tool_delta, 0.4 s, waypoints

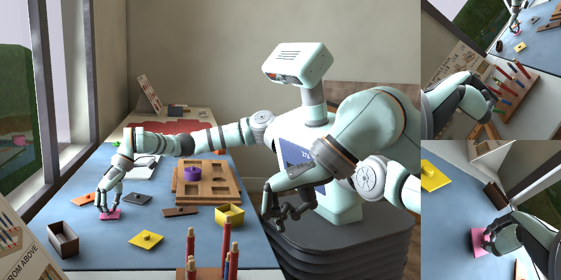R -256 425 791, 0 100 0, -61 0 -79, 8, tips 12 29 104, 20 51 105, 5 49 104. L 121 246 426, 0 100 0, 99 0 -12, 0, tips 18 -37 68, 14 -41 105, 5 -37 63. Base. Camera 1247, 1 26 97, 100 -5 0

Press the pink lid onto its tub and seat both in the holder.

R495494484500500500492t501501500i499497499m500501500 L500500500t500500500i499499500m500500500 B500500500
